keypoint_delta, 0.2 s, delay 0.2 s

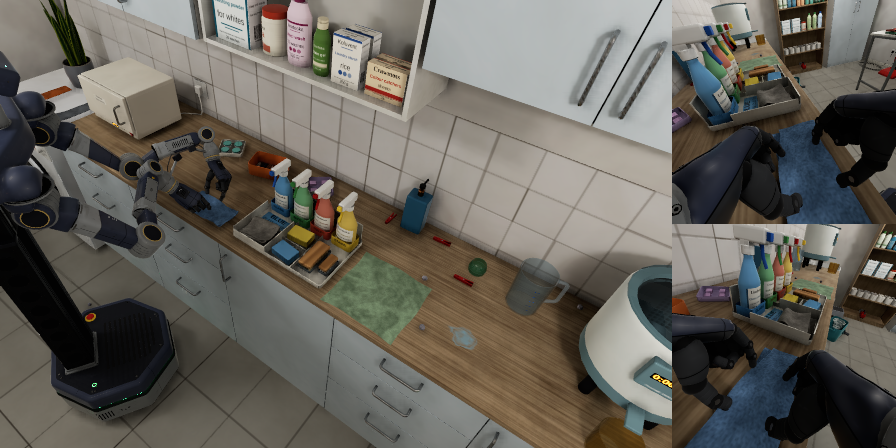R -456 1147 1251, 20 89 40, 87 3 -50, 37, tips 15 11 124, 15 82 125, 7 44 75, -10 40 66, -21 39 59. L -418 1147 1314, -25 89 -38, -86 -2 50, 37, tips 15 -11 124, 15 -82 125, 7 -43 74, -10 -40 66, -21 -39 60. Base. Camera 1197, 5 70 72, 100 -7 0

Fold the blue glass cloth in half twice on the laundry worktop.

R492502510519499503521495490t499499500i500501501m500500500r500500500l500500500 L500502493498499501493495493t500500500i500499500m500500500r500500500l501500499 B500500500
